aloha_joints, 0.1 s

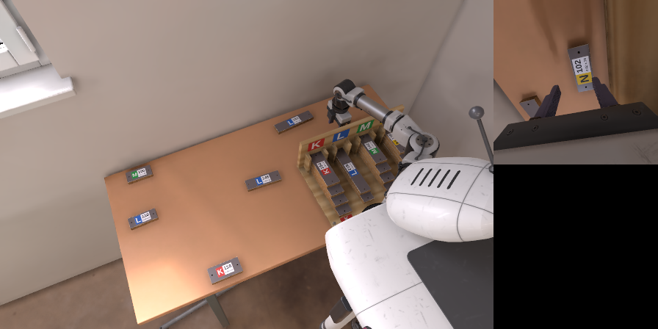R joints 61 92 -97 78 -87 84 106, 798 -234 67, 1 0 -100, -100 0 -1, 60. Torso joints 687. Base. Camera 11 433 1322, 51 -17 -84, -38 -93 -5
[1.072, 1.606, -1.688, 1.361, -1.516, 1.458, 1.857, 0.55, 0.687, 0.000, 0.000, 0.000]

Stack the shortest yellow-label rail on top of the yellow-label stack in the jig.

[1.077, 1.601, -1.692, 1.368, -1.520, 1.453, 1.859, 0.55, 0.687, 0.000, 0.000, 0.000]
